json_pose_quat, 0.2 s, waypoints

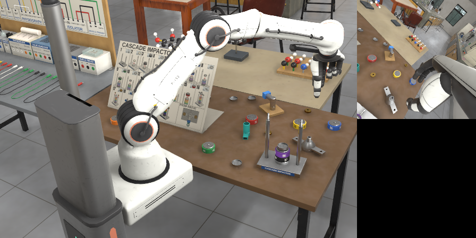R 741 -244 291, 0 0 -100, 90 43 1, 63, tips 21 24 177, 34 108 178, 9 108 178, -14 57 94, -30 56 84. Base. Camera -643 -938 1083, 59 62 -52, 70 -71 -7
{"arm": {"position": [0.741, -0.244, 0.291], "rotation": [0.001, 0.534, 0.845, 0.003], "gripper": 0.063, "thumb": [0.021, 0.024, 0.177], "index": [0.034, 0.108, 0.178], "middle": [0.009, 0.108, 0.178], "ring": [-0.014, 0.057, 0.094], "little": [-0.030, 0.056, 0.084]}, "base": [0.000, 0.000, 0.000]}

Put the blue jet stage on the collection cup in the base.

{"arm": {"position": [0.740, -0.244, 0.291], "rotation": [0.000, 0.531, 0.847, 0.002], "gripper": 0.062, "ring": [-0.014, 0.058, 0.094]}, "base": [0.040, 0.036, -0.002]}
